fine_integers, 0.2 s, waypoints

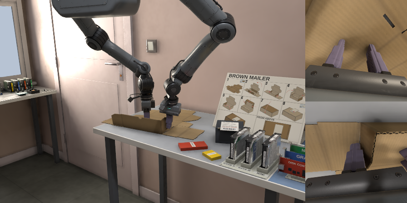R 315 -136 837, 14 16 -98, -19 97 14, 0. L 384 32 815, 1 -1 -100, 88 48 0, 50. Base. Camera -906 -747 1307, 84 48 -25, 49 -87 -3
31534,-13601,83661,-2627,29653,2283,0,38440,3159,81482,15981,26953,-51,4968,0,0,0

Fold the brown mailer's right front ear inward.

30388,-8508,82661,51,30856,4411,4,37833,3574,80482,16067,26918,-35,4968,5,-4,2
